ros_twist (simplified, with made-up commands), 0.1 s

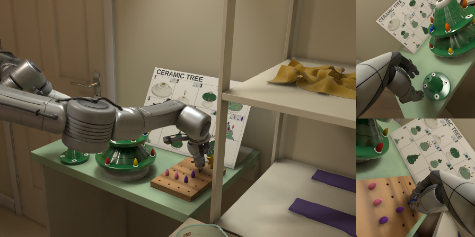R 813 -321 50, 22 -5 -97, 58 81 9, 5, tips 17 39 135, 25 60 136, 6 60 135, -11 45 63. L 515 46 109, 1 0 -100, -100 0 -1, 44, tips 14 -21 134, 25 -81 135, 7 -81 135, -11 -44 71. Base. Camera 86 -1229 655, 54 76 -36, 82 -57 2

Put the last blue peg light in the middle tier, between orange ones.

right_twist: {linear: {x: -0.079, y: 0.011, z: 0.087}, angular: {x: 0.00, y: 0.00, z: 0.34}}
right_gripper: {position: 0.000}
right_thumb: {thumb_x: 0.000, thumb_y: 0.000, thumb_z: 0.000}
right_index: {index_x: 0.000, index_y: 0.000, index_z: 0.000}
right_middle: {middle_x: 0.000, middle_y: 0.000, middle_z: 0.000}
right_ring: {ring_x: 0.000, ring_y: 0.000, ring_z: 0.000}
left_twist: {linear: {x: 0.000, y: 0.000, z: 0.000}, angular: {x: 0.00, y: 0.00, z: 0.00}}
left_gripper: {position: 0.044}
left_thumb: {thumb_x: 0.000, thumb_y: 0.000, thumb_z: 0.000}
left_index: {index_x: 0.000, index_y: 0.000, index_z: 0.000}
left_middle: {middle_x: 0.000, middle_y: 0.000, middle_z: 0.000}
left_ring: {ring_x: 0.000, ring_y: 0.000, ring_z: 0.000}
cmd_vel: {linear: {x: 0.000, y: 0.000}, angular: {z: 0.00}}
